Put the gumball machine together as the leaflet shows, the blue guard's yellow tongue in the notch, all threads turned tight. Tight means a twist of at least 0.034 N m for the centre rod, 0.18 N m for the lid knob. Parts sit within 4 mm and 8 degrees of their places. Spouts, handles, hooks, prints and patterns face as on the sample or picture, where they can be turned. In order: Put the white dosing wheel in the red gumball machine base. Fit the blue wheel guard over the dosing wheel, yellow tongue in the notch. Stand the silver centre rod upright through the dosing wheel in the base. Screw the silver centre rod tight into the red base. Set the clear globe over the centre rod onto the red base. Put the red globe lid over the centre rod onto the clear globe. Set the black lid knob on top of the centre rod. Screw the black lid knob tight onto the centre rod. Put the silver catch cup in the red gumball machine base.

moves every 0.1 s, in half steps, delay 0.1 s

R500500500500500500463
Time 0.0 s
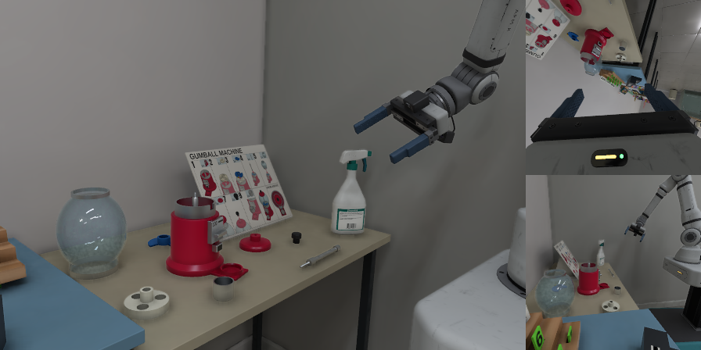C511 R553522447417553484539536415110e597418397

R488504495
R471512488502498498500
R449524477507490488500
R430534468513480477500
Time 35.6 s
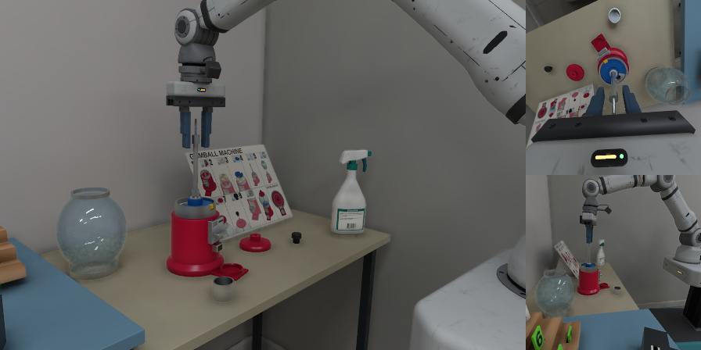C511 R466529464500600500418500443032e537444408

R502500500500546500500
R502500500500588500500
R502500500500614500500
R504500502498618500500
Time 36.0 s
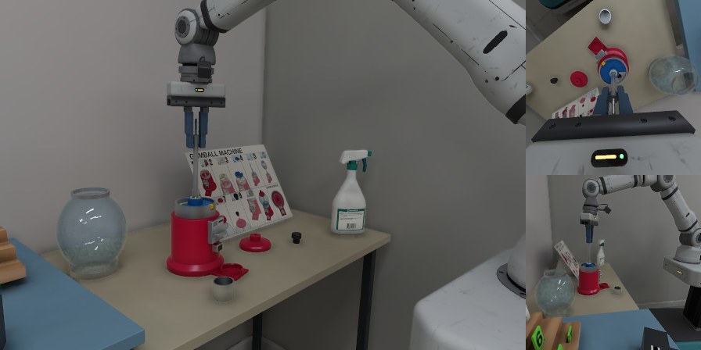C511 R466529464500600500405500469014e537444408

R504500502498620500500
R504500502500620500495
R504500500500620500500
R504500500500620500500
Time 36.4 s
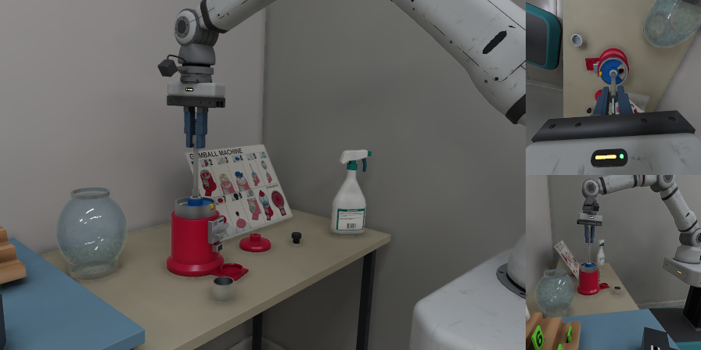C511 R466529464500600500412500548014e537444408

R504500500498620500500
R504500500498620500500
R504500500498620500500
R504500500500620500500
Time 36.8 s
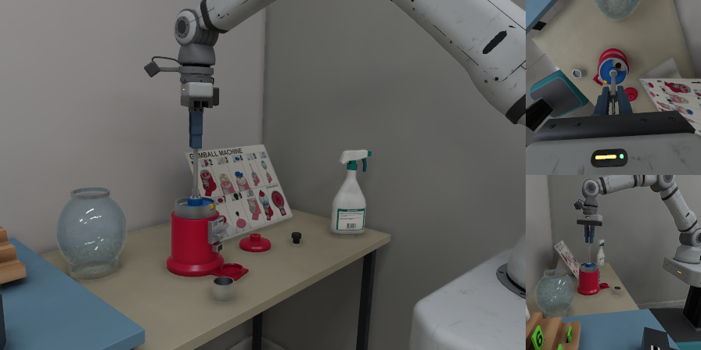C511 R466529464500600500476500597014e537444408

R504500500498618500500
R504500500498618500500
R504500500498620500500
R504500500498620500500
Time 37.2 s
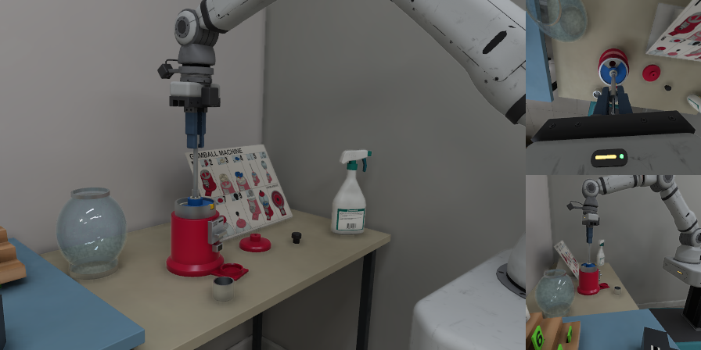C511 R466529464500600500555500584014e537444408

R504500500498620500500
R504500500498620500500
R504500500500620500500
R504500500500620500500
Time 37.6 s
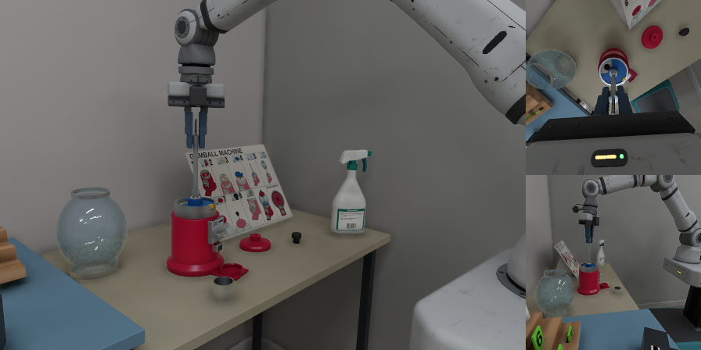C511 R466529464500600500599500516014e537444408

R504500500498620500500
R504500500498620500500
R504500500498620500500
R504500500500618500500
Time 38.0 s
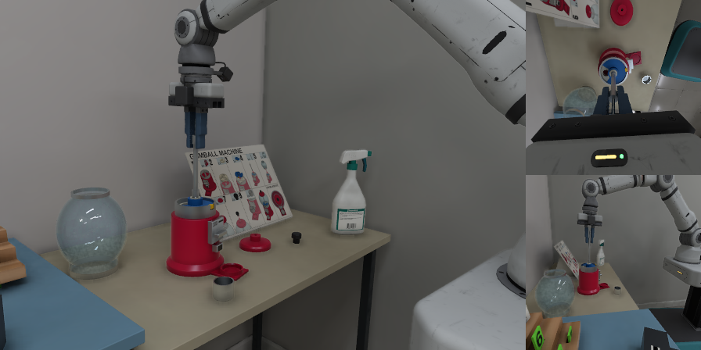C511 R466529464500600500579500438014e537444408

R504500500500618500500
R504500500500620500500
R504500500500620500500
R504500500500612500510
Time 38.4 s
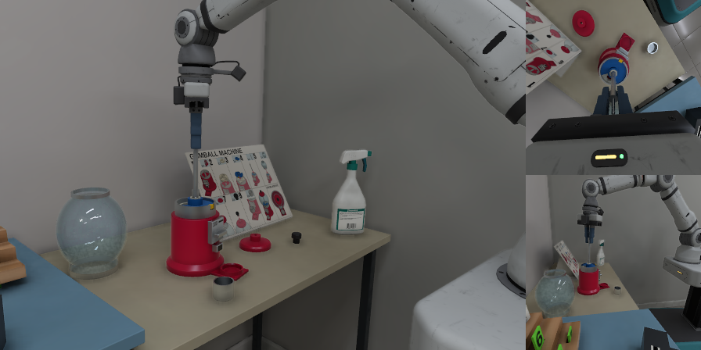C511 R466529464500600500508500400014e537444408

R504500500500574500500
R504500500500532500500
hold
R500498500500492500500
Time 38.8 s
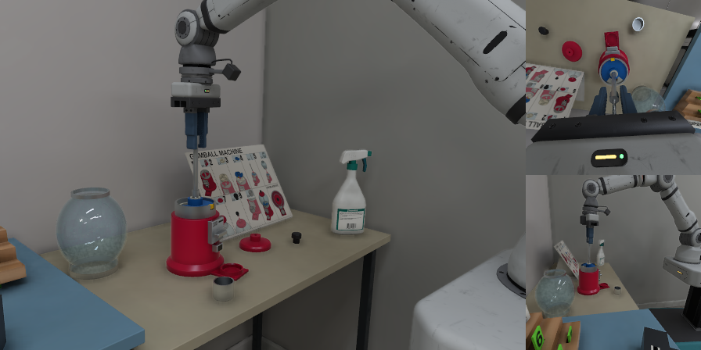C511 R467529464500600500456500410024e537444408

R500498500500454500500
R500500500500410500500
R500500498500386500500
R500500498500380500500
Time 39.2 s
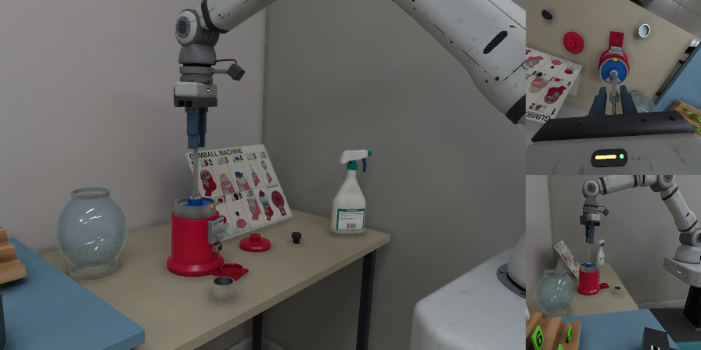C511 R467529464500600500485500401024e537444408

R500498500500380500500
R500500500500378500500
R500500500500380500500
R500500500502380500500
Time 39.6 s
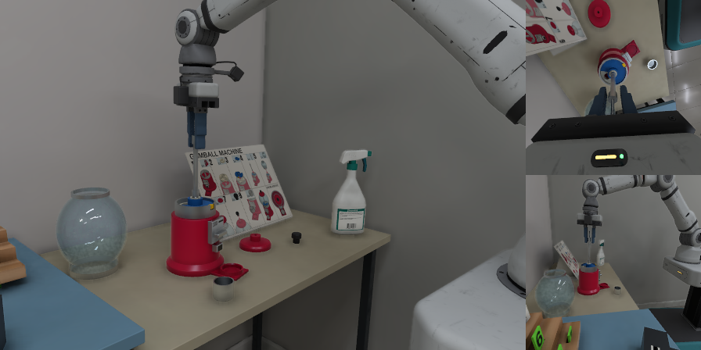C511 R466529464500600500563500422024e537444408

R500498500502380500500
R500500500500378500500
R500500500500378500500
R500500500500380500500
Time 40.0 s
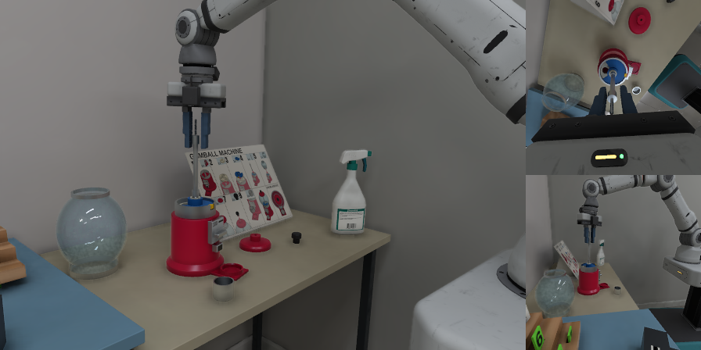C511 R466529464500600500600500495024e537444408

R500498498502380500500
R500498500502380500500
R500500500500380500500
R502500500500380498500
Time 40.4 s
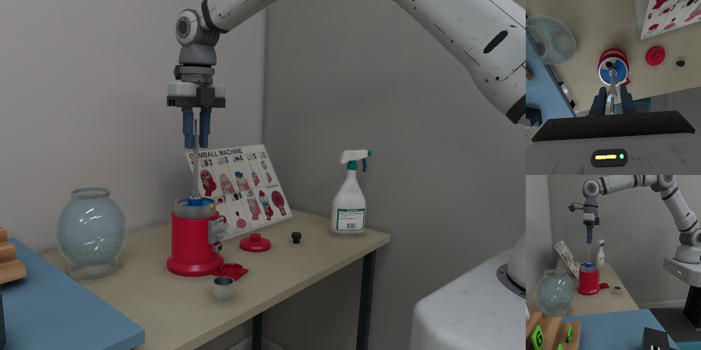C511 R466529464500600500571500571024e537444408

R502500500502380498500
R500498500502378500500
R500500500500380500500
R500500500500380500500
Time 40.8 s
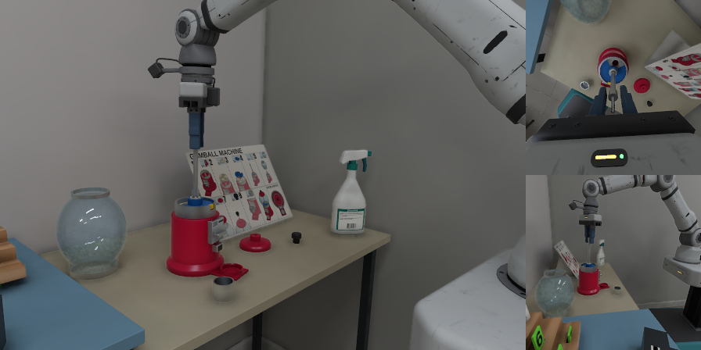C511 R466529464500600500495500600024e537444408

R500500500500380500500
R500498498502378500500
R500500500502380500500
R500500500502380500500
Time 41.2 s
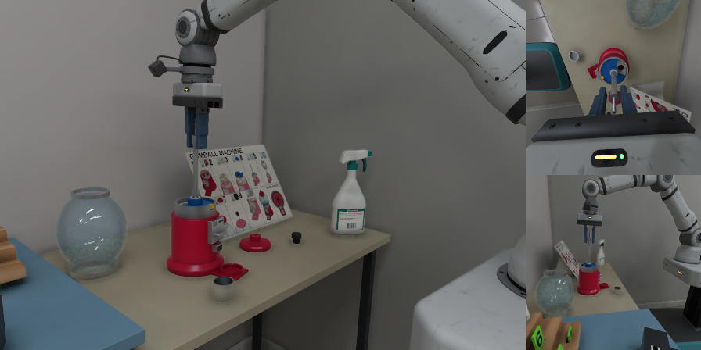C511 R466529464500600500422500563024e537444408

R500500500500380500500
R500500500500380500500
R500498500500380500500
R502498500502386500500
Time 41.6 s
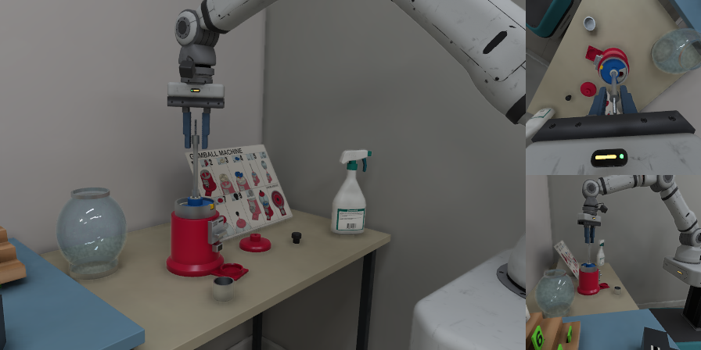C511 R466529464500600500401500485024e537444408

R500500500502426500500
R500500498500468500500
hold
R500498500500500500485
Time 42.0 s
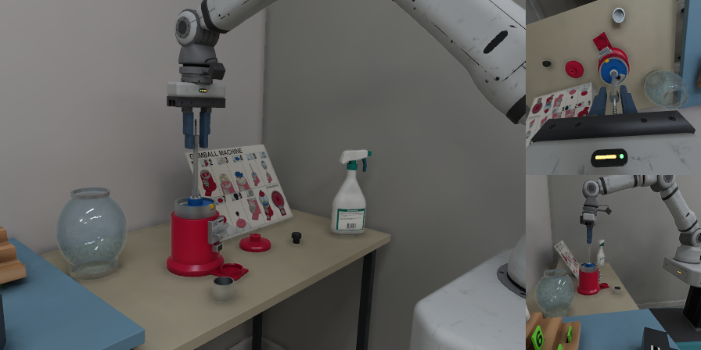C511 R466529464500600500423500436024e537444408

hold
hold
hold
hold
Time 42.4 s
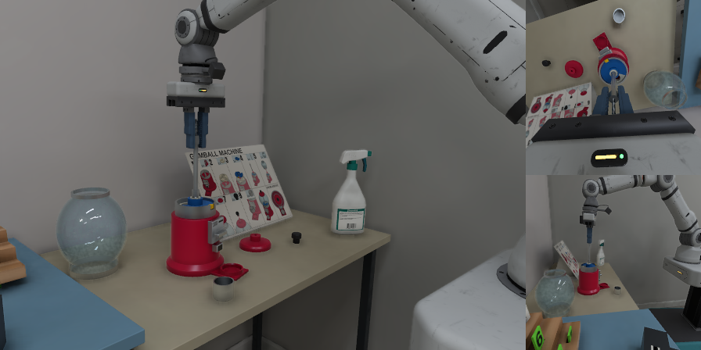C511 R466529464500600500423500436015e537444408

hold
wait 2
R502500500500546500500
R502500500498594500500
R502500500498620500500
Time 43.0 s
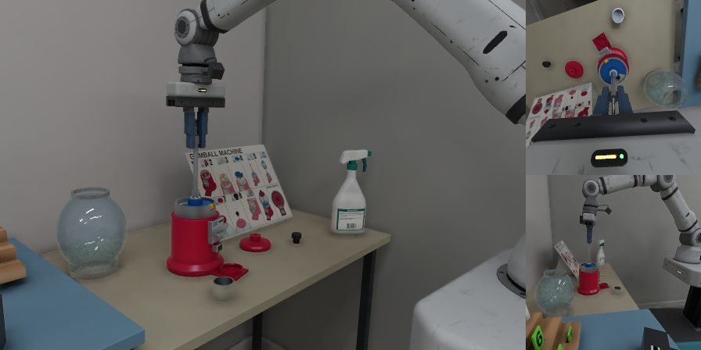C511 R466529464500600500418500443014e537444408

R504500502498622500500
R504500502500622500500
R504500502500622500500
R504500500500622500500
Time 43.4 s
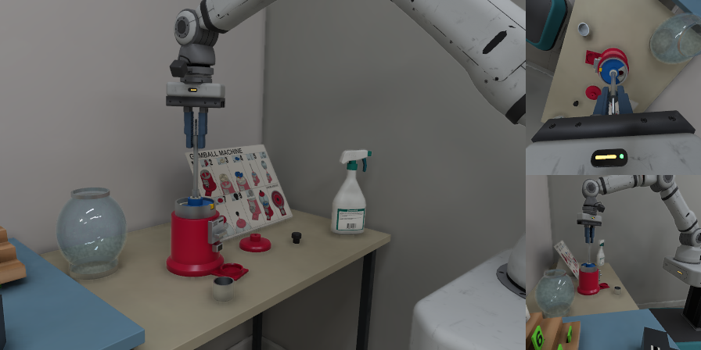C511 R466529464500600500403500522014e537444408

R504500500500622500500
R504500500500622500500
R504500500500622502500
R504500500498622502500
